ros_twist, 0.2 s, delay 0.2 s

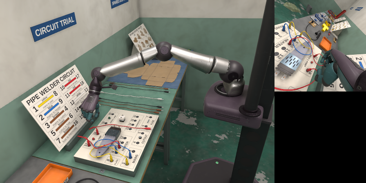R 625 435 914, 6 2 -100, -17 99 1, 11, tips 18 28 106, 18 66 108, 6 44 75, -10 40 66, -21 39 59. Base. Camera -59 1083 1591, 46 -73 -50, -86 -50 -7

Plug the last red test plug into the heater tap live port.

twist: {linear: {x: -0.156, y: -0.109, z: -0.001}, angular: {x: -0.08, y: 0.27, z: 0.09}}
gripper: {position: 0.010}
thumb: {thumb_x: 0.000, thumb_y: 0.000, thumb_z: 0.000}
index: {index_x: 0.000, index_y: 0.000, index_z: 0.000}
middle: {middle_x: 0.000, middle_y: 0.000, middle_z: 0.000}
ring: {ring_x: 0.000, ring_y: 0.000, ring_z: 0.000}
little: {little_x: 0.000, little_y: 0.000, little_z: 0.000}
cmd_vel: {linear: {x: 0.000, y: 0.000}, angular: {z: 0.00}}
